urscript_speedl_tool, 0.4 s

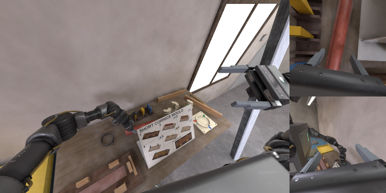R 251 173 226, -99 7 10, 7 -30 95, 110. L -87 711 384, 34 93 12, 33 0 -94, 80. Base. Camera 773, 0 69 72, 100 0 0

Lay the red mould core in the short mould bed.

speedl(in_tool([0.000, 0.000, 0.000, 0.00, 0.00, 0.00]), a=5) # right
rq_move(0) # right
speedl(in_tool([0.103, 0.000, 0.037, 0.01, 0.00, -0.03]), a=5) # left
rq_move(70) # left
set_base([0.000, 0.000, 0.000])
